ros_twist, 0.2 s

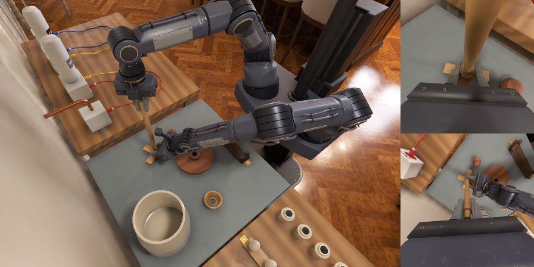R 601 -197 303, 0 0 -100, -77 64 0, 17. L 599 -197 32, 39 -59 -70, -83 -56 1, 33. Base. Camera 754 300 858, -36 -45 -82, -80 60 2

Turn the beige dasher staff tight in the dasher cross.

right_twist: {linear: {x: -0.001, y: 0.000, z: 0.000}, angular: {x: 0.00, y: -0.04, z: -2.07}}
right_gripper: {position: 0.000}
left_twist: {linear: {x: 0.000, y: 0.000, z: 0.000}, angular: {x: 0.00, y: 0.00, z: 0.00}}
left_gripper: {position: 0.000}
cmd_vel: {linear: {x: 0.000, y: 0.000}, angular: {z: 0.00}}
